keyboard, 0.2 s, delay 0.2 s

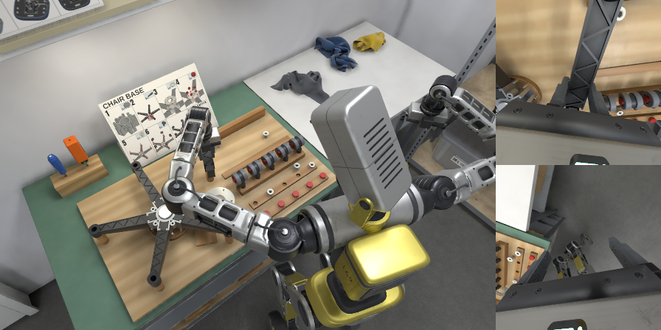R 576 866 748, 0 100 0, 96 0 -29, 110. L -159 965 733, 0 100 1, 96 0 27, 35. Base. Camera 1124, 0 81 58, 100 1 0

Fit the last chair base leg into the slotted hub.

L> a23 s35 e16 x10
